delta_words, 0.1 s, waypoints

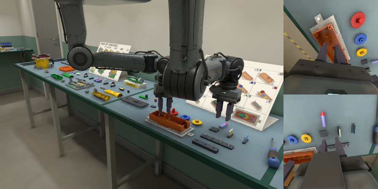R 337 364 759, 0 100 0, 71 0 -70, 30. L 104 379 844, 0 100 0, 99 0 14, 27. Base. Camera 1245, 0 34 94, 100 0 0

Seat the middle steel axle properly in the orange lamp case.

R left 1 tipaway 0 L down 16 near 1 B500500500
